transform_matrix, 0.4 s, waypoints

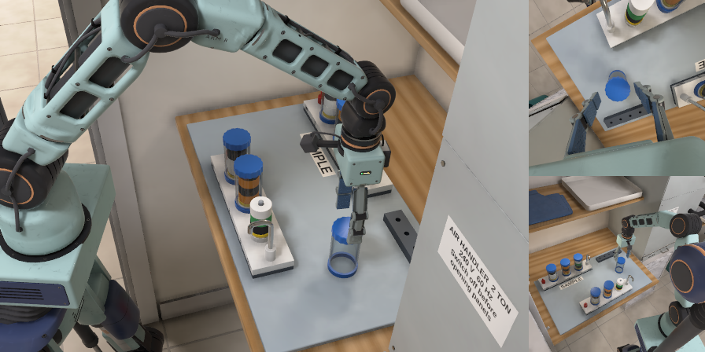R 544 102 156, 0 0 -100, -20 98 0, 76. Base. Camera 430 -692 989, -4 73 -68, 100 6 1
matrix: -0.979 -0.202 0.000 0.544 -0.202 0.979 0.001 0.102 0.000 0.001 -1.000 0.156; gripper: 0.076
base: 0.000 0.000 0.000

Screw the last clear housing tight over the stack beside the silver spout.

matrix: -0.980 -0.197 0.002 0.545 -0.197 0.980 0.002 0.104 -0.003 0.001 -1.000 0.129
